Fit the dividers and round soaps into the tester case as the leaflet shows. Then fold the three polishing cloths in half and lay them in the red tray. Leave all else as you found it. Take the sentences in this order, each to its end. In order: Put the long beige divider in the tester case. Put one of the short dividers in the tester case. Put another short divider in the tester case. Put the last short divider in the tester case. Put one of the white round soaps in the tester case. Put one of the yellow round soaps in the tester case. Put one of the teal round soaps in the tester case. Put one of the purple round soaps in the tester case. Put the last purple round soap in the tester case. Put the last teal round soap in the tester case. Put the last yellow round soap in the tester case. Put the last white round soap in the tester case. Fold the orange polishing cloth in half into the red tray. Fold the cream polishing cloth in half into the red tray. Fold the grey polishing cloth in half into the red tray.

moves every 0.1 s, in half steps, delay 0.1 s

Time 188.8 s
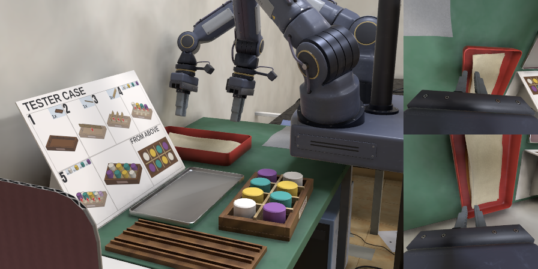C516 R482598633487595473458470414016e556501654 L525598613481597486458479412016e527480572

hold
hold
R507498507502506498506 L504498498500506500506
R516498516504512498511 L506496499502512498511
R521496523504516498500 L508496499502516496500
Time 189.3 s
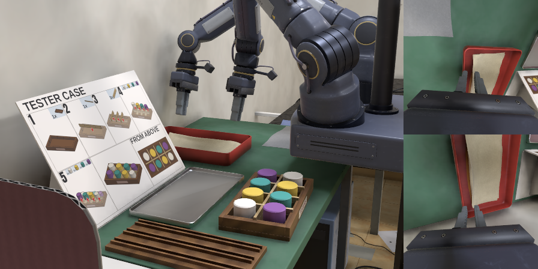C516 R482598634487596473456470415016e557500654 L525598613481597486456478413016e527480572

R525496527504520498500 L508498499502520496500
R529498530504522496500 L508498499502522496500
R532498534504524496500 L508498499502524496500
R534498534507526495500 L508498501502526496500
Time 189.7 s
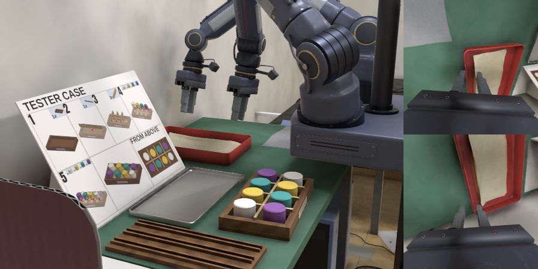C516 R488597640485597479444474421027e560495655 L526597613482598490443481420027e526479570

R538498537507528495500 L508498503503526494500
R542496537505530495500 L506498503503528494500
R546496538505530495500 L505498505503530494500
R548498538505532495500 L505498507501534494500
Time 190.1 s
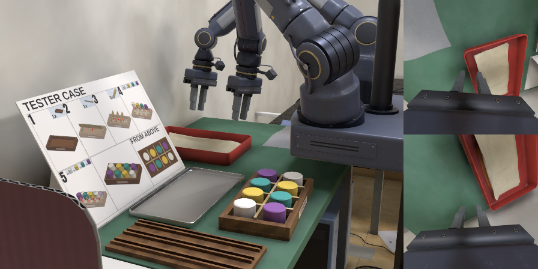C516 R496597648485598486427479434027e565489655 L528597614484599496428485433027e524479567

R548498538505534495500 L505498507501534494500
R552498538505536493500 L503498508501534494500
R554498539503534492500 L501498510501534494500
R554500537503534494500 L501500512501534494500
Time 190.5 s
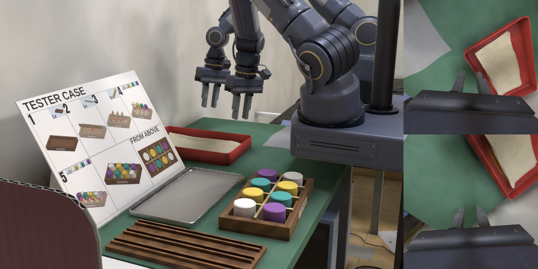C516 R506597657487599493412485455027e569483653 L528597616488599500412490454027e521481565

R556500535503536494500 L500500516498536496500e474522495
R557500531503536494500 L500500518498536496500
R557500529501534492500 L500502518499534494500
R557502527501534492500 L500502520498534496500
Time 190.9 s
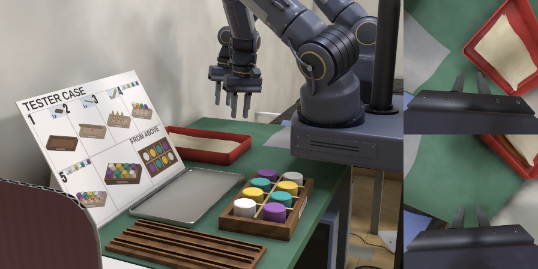C516 R518597665490599498403489480027e574479652 L528597619493600502402493479027e516485564

R555504527501534494500 L501504522498534496500
R554504522501534494500 L499504522498534496500
R552504520501532494500 L499506522500532496500
R548504518500530496500 L499506522500530498500
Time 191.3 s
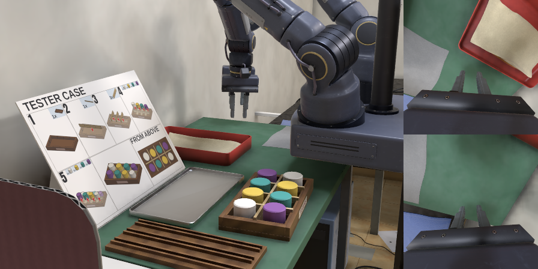C516 R531598671494600500400494506027e576476652 L528598624497600502400497505027e512490565

R548506516498530496500 L499506524498528498500
R545506513498528496500 L499504524498526498500
R541504511500524496500 L499506522498526498500
R535504508500522496500 L502504520498522498500
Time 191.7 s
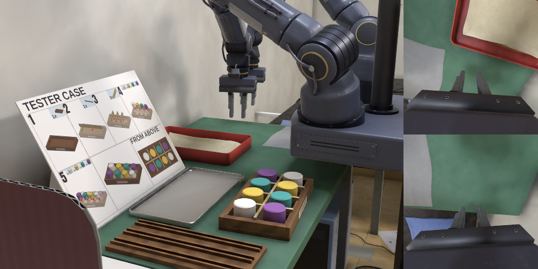C516 R541600675497600500404498528027e579475652 L527599630499600501404499527027e510495568

R532504506498520498500 L502504520500520500500
R530504506498518498500 L502504516500518500500
R522502505500514498500 L501502512500514500500
R512500501 L501500508500508500500
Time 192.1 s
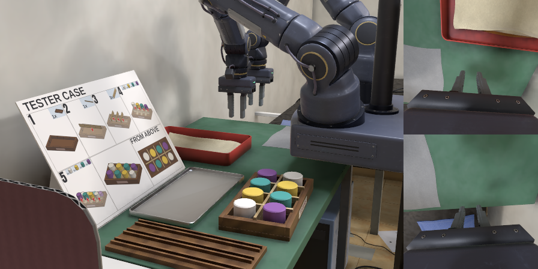C516 R548601677499600500410500543027e580474653 L528601634500600500409500542027e510499571

R504498498500502500500
hold
hold
hold
hold
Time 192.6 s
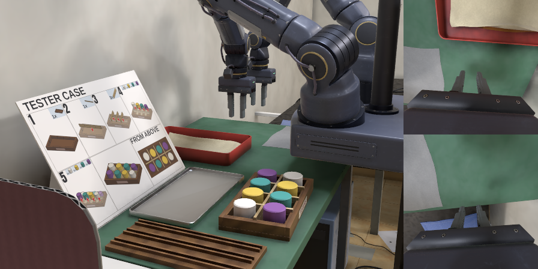C516 R549601677500600500411500546027e580474653 L528601636501600500411500545027e510500572

hold
R500500498
hold
R500498498
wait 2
B493500500
B481500500
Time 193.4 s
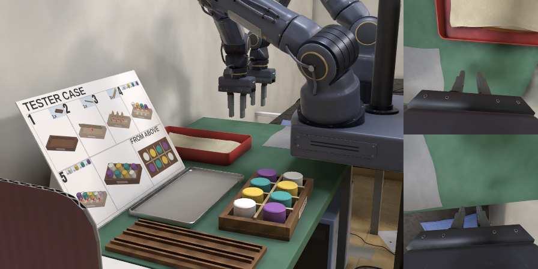C516 R549601677500600500411500546027e580474653 L528601636500600500411500545027e510500572

B468500500
B456500500
B447500500
B441500500
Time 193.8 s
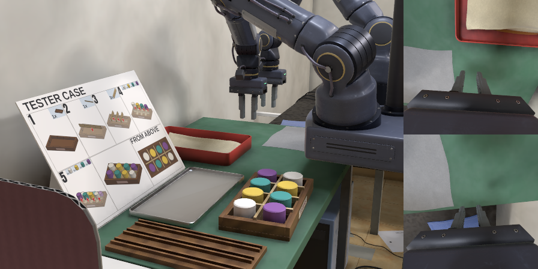C516 R560601671500600499411500546027e592474647 L539601629501600500411501545027e521499565

L500500498 B439500499
B440500499
B445500500
B452500500
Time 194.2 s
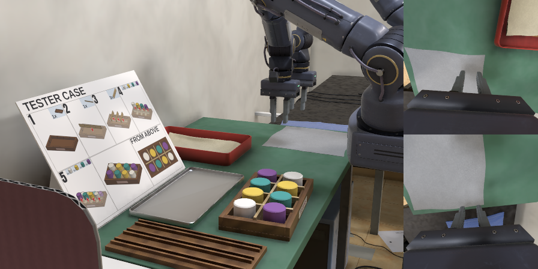C516 R583601657500600500411500546027e614474633 L562601616500600500411500545027e544499552

B462500500
B474500500
B487500500
hold
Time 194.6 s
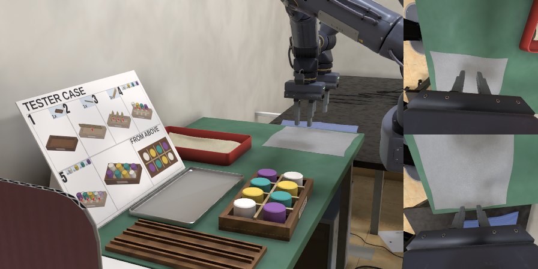C516 R598601649500600500411500546027e629474625 L577601607500600500411500545027e558500544

hold
hold
hold
hold
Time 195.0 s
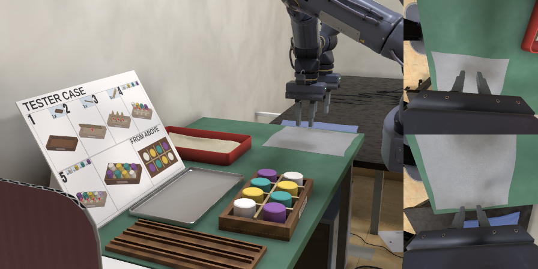C516 R598601649500600499411500546027e630474625 L577601607501600500411501545027e559500543

hold
hold
R500508498 L500508498
R500518500 L500518498
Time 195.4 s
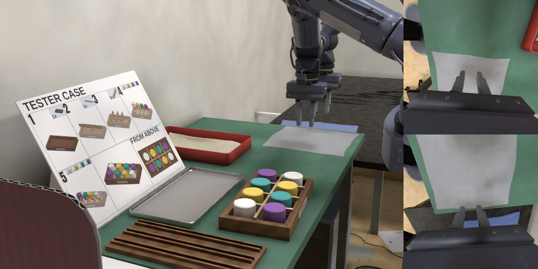C516 R599601649500600500411500546027e630474625 L577601607500600500411500545027e559500543

R500528500 L500528500
R500534500 L500534500
R498538500 L500538500
R498538500 L500538500
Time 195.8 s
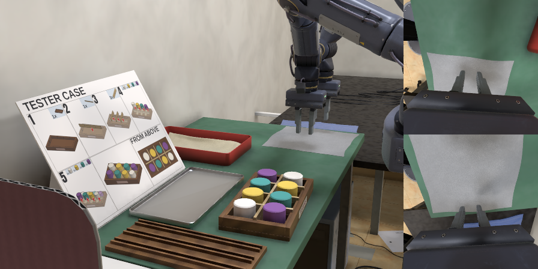C516 R598608649500600499411500546027e626478627 L577608607501600500411501545027e559503546

R500532500 L500534498
R502526496 L502528498
R502520496 L502520498
R500516498 L500516498
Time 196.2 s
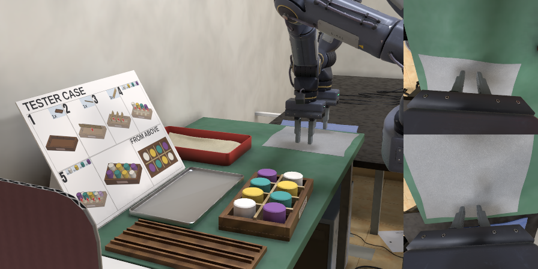C516 R598615649500600499411500546027e622484630 L577615607501600500411501545027e559507548

R500512500 L500512498
R500508498 L500508498
R502506498 L500506498
R502504498 L500504498
